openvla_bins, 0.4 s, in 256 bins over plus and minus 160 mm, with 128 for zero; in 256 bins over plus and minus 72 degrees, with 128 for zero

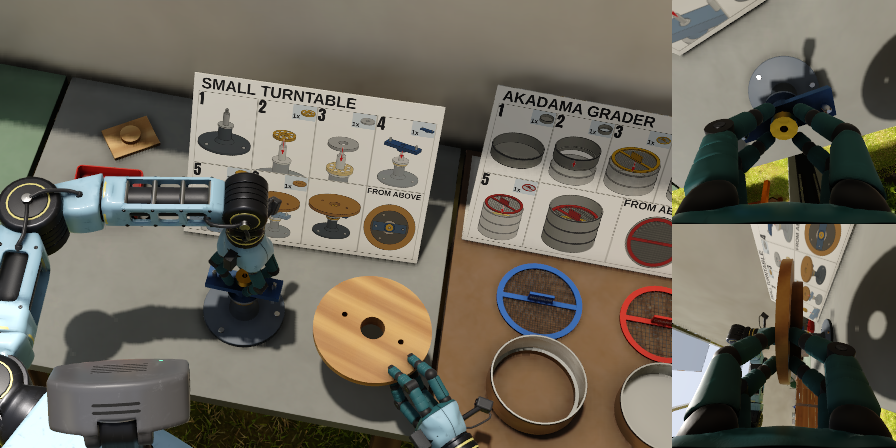R 105 229 1753, -55 -78 31, -14 45 88, 5, tips 19 -11 131, 19 10 130, -19 10 130, -19 -11 131. L -149 85 1826, -8 53 84, 84 48 -23, 18, tips 18 17 131, 19 -17 131, -19 -18 131, -19 17 131. Base. Camera 1717, 8 -53 -84

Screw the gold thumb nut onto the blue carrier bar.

128 128 128 128 128 128 0 128 128 128 128 128 128 128 128 128 128 128 128 128 128 128 134 83 57 41 128 128 128 128 128 128 128 128 128 128 128 128 128 128 128
